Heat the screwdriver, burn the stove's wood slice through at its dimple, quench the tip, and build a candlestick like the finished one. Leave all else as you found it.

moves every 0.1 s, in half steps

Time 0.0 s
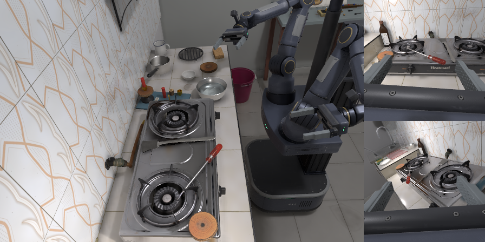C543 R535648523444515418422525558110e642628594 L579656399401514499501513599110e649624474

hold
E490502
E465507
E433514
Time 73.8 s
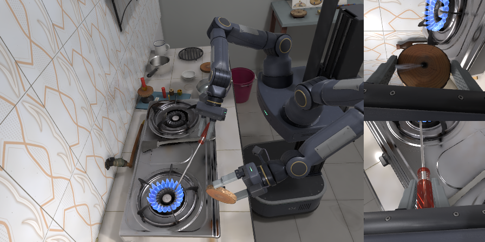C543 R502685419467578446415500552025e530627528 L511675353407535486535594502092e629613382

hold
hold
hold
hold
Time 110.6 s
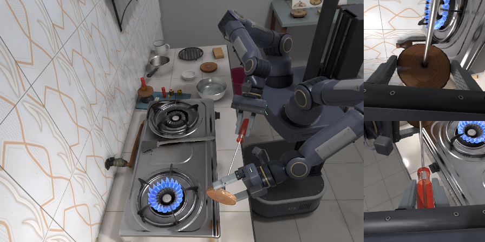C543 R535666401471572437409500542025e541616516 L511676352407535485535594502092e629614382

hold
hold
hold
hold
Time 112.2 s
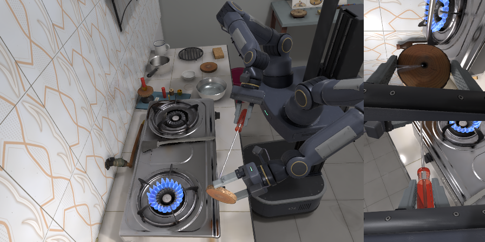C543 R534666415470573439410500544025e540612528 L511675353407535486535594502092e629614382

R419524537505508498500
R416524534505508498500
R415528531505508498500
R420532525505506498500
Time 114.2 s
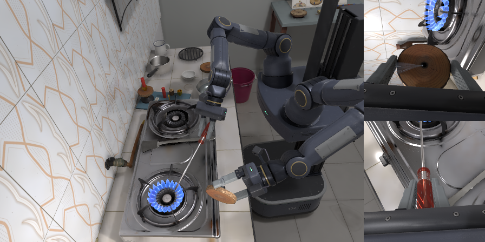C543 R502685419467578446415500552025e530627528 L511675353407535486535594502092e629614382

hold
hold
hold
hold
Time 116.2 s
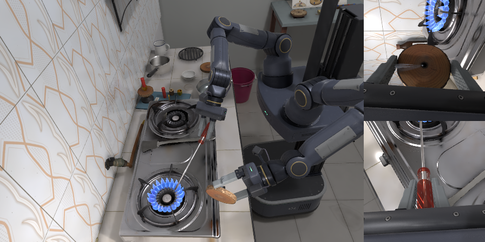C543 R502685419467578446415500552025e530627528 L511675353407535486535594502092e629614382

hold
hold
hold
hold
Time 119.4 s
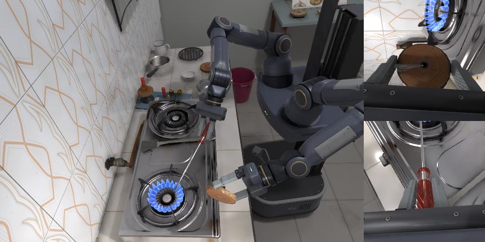C543 R502685419467578446415500552025e530627528 L511675353407535486535594502092e629614382

hold
hold
hold
hold
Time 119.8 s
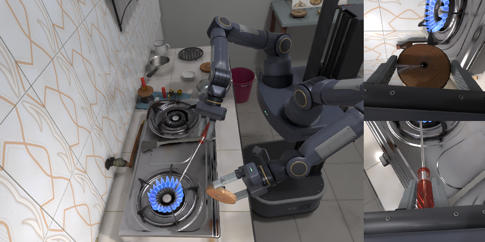C543 R502685419467578446415500552025e530627528 L511675353407535486535594502092e629614382

hold
hold
hold
hold
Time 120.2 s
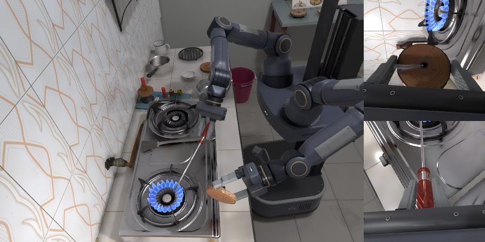C543 R502685419467578446415500552025e530627528 L511675353407535486535594502092e629614382

hold
hold
hold
hold
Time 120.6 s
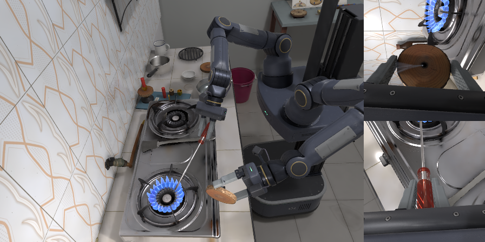C543 R502685419467578446415500552025e530627528 L511675353407535486535594502092e629614382

hold
hold
hold
hold
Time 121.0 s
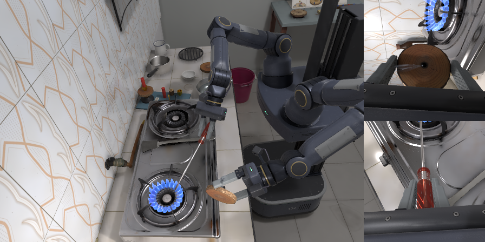C543 R502685419467578446415500552025e530627528 L511675353407535486535594502092e629614382

hold
hold
hold
hold
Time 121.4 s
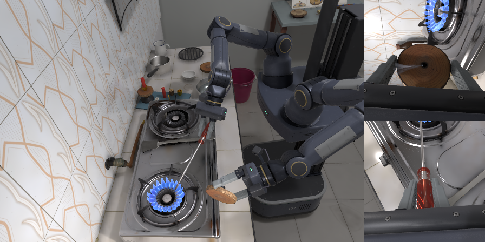C543 R502685419467578446415500552025e530627528 L511675353407535486535594502092e629614382

hold
hold
hold
hold
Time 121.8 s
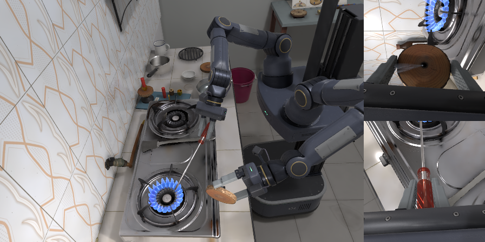C543 R502685419467578446415500552025e530627528 L511675353407535486535594502092e629614382

hold
hold
hold
hold
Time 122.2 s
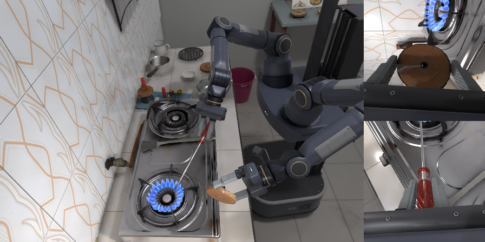C543 R502685419467578446415500552025e530627528 L511675353407535486535594502092e629614382

hold
hold
hold
hold
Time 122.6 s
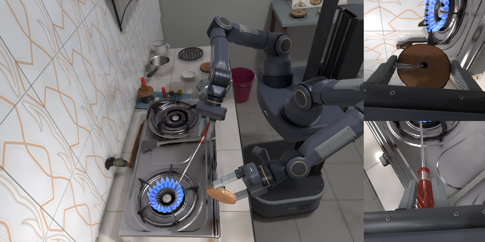C543 R502685419467578446415500552025e530627528 L511675353407535486535594502092e629614382

hold
hold
hold
hold
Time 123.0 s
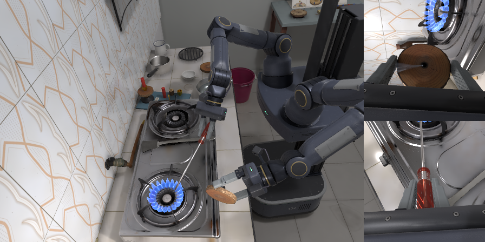C543 R502685419467578446415500552025e530627528 L511675353407535486535594502092e629614382

hold
hold
hold
hold
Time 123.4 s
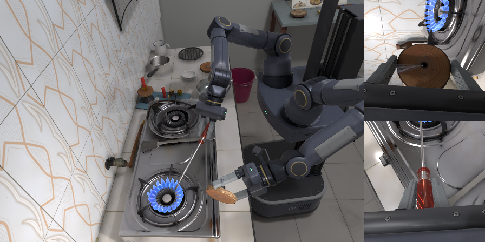C543 R502685419467578446415500552025e530627528 L511675353407535486535594502092e629614382

hold
hold
hold
hold
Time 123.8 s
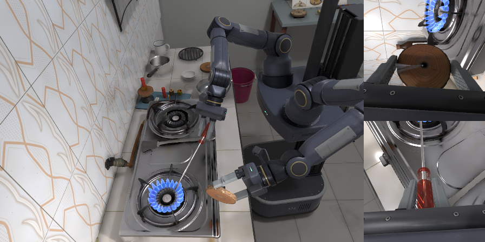C543 R502685419467578446415500552025e530627528 L511675353407535486535594502092e629614382

hold
hold
hold
hold
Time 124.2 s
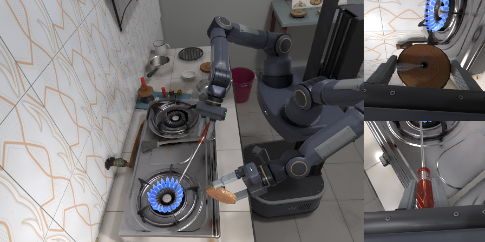C543 R502685419467578446415500552025e530627528 L511675353407535486535594502092e629614382

hold
hold
hold
hold
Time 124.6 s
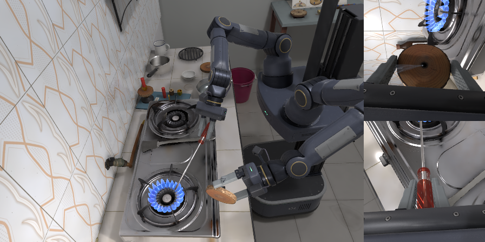C543 R502685419467578446415500552025e530627528 L511675353407535486535594502092e629614382

hold
hold
hold
hold
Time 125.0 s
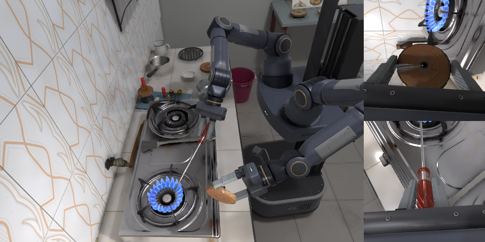C543 R502685419467578446415500552025e530627528 L511675353407535486535594502092e629614382

hold
hold
hold
hold
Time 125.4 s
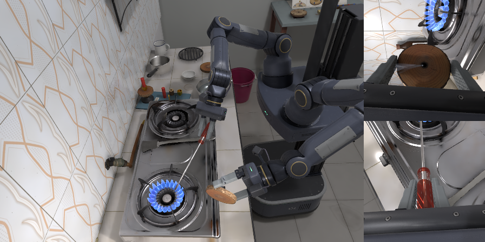C543 R502685419467578446415500552025e530627528 L511675353407535486535594502092e629614382

hold
hold
hold
hold
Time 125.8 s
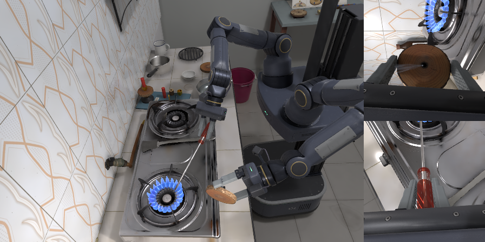C543 R502685419467578446415500552025e530627528 L511675353407535486535594502092e629614382

hold
hold
hold
hold
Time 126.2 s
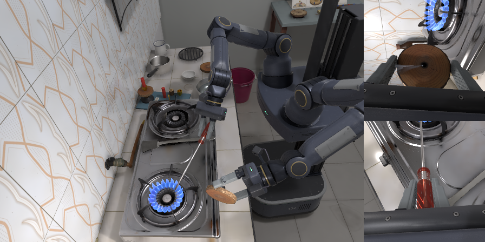C543 R502685419467578446415500552025e530627528 L511675353407535486535594502092e629614382

hold
hold
hold
hold
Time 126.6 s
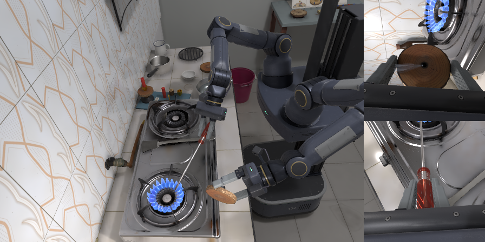C543 R502685419467578446415500552025e530627528 L511675353407535486535594502092e629614382

hold
hold
hold
hold
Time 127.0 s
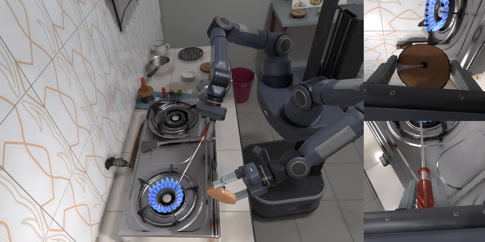C543 R502685419467578446415500552025e530627528 L511675353407535486535594502092e629614382

hold
hold
hold
hold
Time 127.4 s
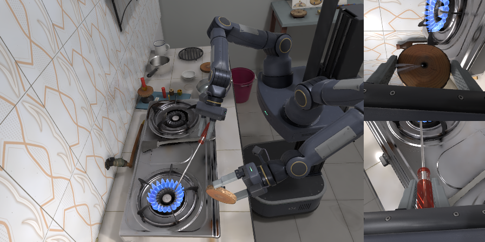C543 R502685419467578446415500552025e530627528 L511675353407535486535594502092e629614382

hold
hold
hold
hold
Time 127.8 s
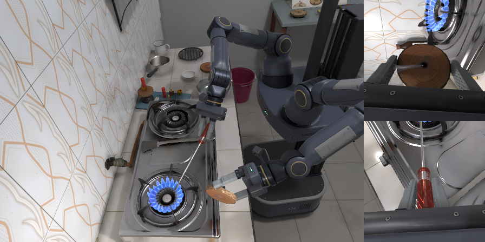C543 R502685419467578446415500552025e530627528 L511675353407535486535594502092e629614382

hold
hold
hold
hold
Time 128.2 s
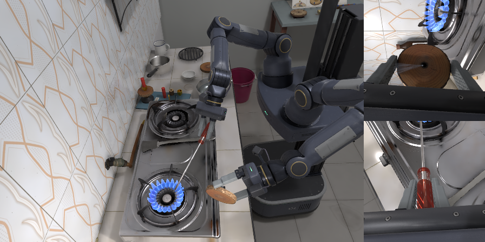C543 R502685419467578446415500552025e530627528 L511675353407535486535594502092e629614382

hold
hold
hold
hold
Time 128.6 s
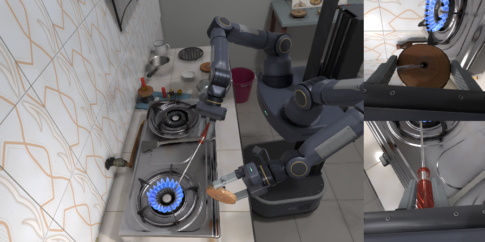C543 R502685419467578446415500552025e530627528 L511675353407535486535594502092e629614382

hold
hold
hold
hold
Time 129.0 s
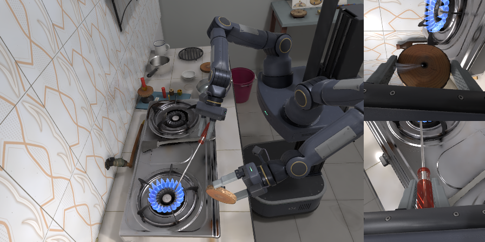C543 R502685419467578446415500552025e530627528 L511675353407535486535594502092e629614382

hold
hold
hold
hold
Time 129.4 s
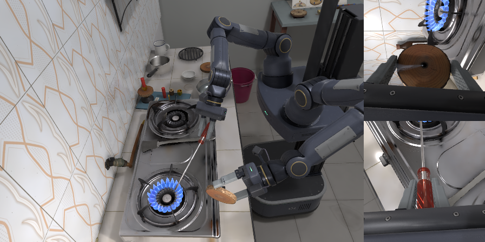C543 R502685419467578446415500552025e530627528 L511675353407535486535594502092e629614382

hold
hold
hold
hold
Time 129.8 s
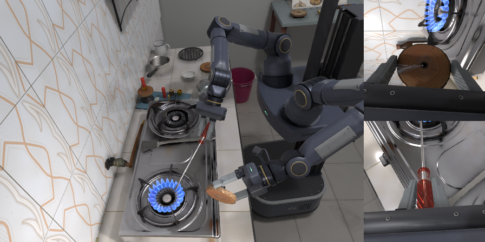C543 R502685419467578446415500552025e530627528 L511675353407535486535594502092e629614382

hold
hold
hold
hold
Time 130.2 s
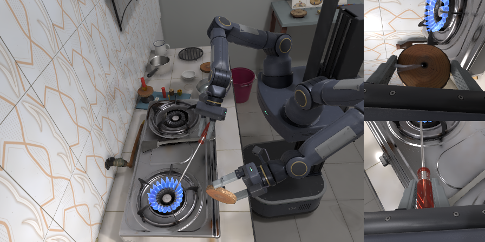C543 R502685419467578446415500552025e530627528 L511675353407535486535594502092e629614382

hold
hold
hold
R506484511
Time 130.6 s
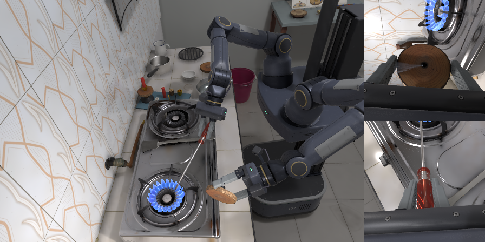C543 R502685419467578446415500552025e530627528 L511675353407535486535594502092e629614382

R515468521
R534450527499498502500
R553440524
R571448506497496501500
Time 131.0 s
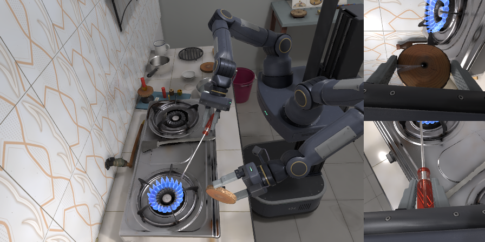C543 R509675424467577446414500551025e533620534 L511675353407535486535594502092e629614382

R587460489495492502500
R591468480494492504500e520476489
R594468479494492504500
R591468475495492502500
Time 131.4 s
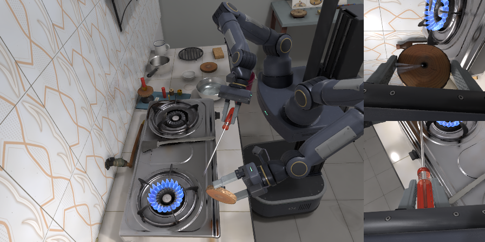C543 R528668420468574441412500547025e538613532 L511675353407535486535594502092e629614382

R586470471495492502500
R553484462495494502500
R518496453
R495502455
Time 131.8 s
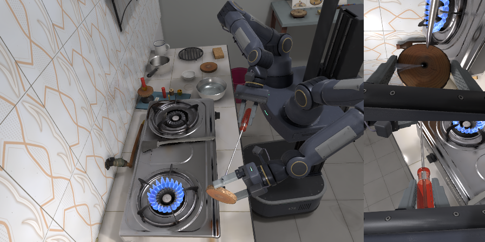C543 R540664412470572438410500543025e541611524 L511675353407535486535594502092e629614382

R490502467
R494500484
R499498497
hold
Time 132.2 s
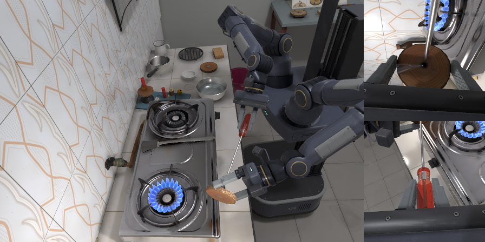C543 R538665407470572438410500543025e542613520 L511675353407535486535594502092e629614382

hold
R500498496
R498498488
R497500486
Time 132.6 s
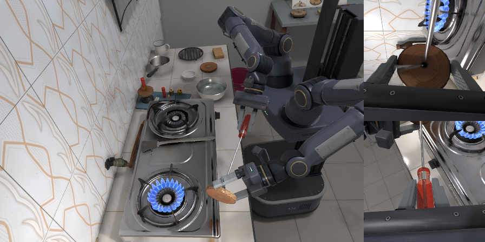C543 R538665405470572438410500543025e542614519 L511675353407535486535594502092e629614382

R495500487
R495500487
R497500488
R495500487
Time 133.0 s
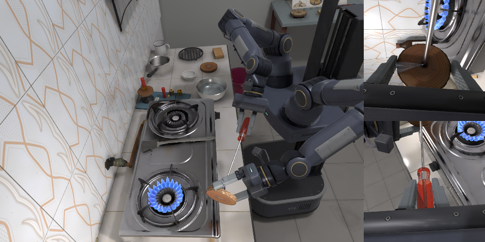C543 R537666402470572438410500543025e542616516 L511676351408535485535594502092e629614382

R493502486
R492502488497500501500
hold
hold
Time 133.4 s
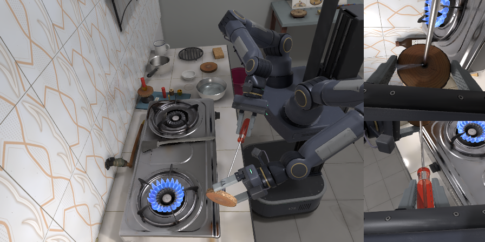C543 R536666401471572438409500542025e542616515 L511676350408535484535593502092e629615381

hold
R497500501
R502498510
R506496516
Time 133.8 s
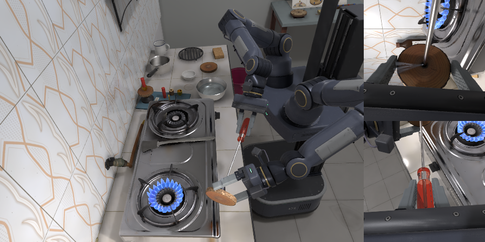C543 R536666402470572438410500543025e542615517 L511675352407535485535594502092e629614381

R509494519
R511494520
R509494519
R507496514
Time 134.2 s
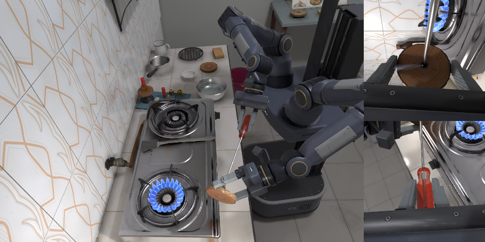C543 R538665406470572437410500543025e542613520 L511675353407535486535594502092e629614382

hold
hold
hold
R499500497
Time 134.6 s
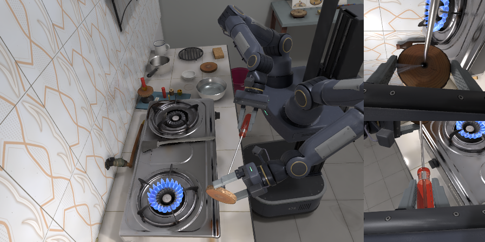C543 R538665407470572437410500543025e542613520 L511675353407535486535594502092e629614382

R495502491
R495502487
R495500487
R495500487
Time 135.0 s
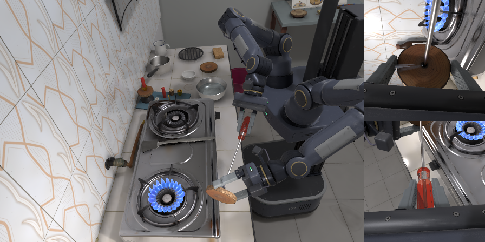C543 R537666404470572437410500543025e542615518 L511675353407535486535594502092e629614382

R495500487
R497500488
R496500490
hold
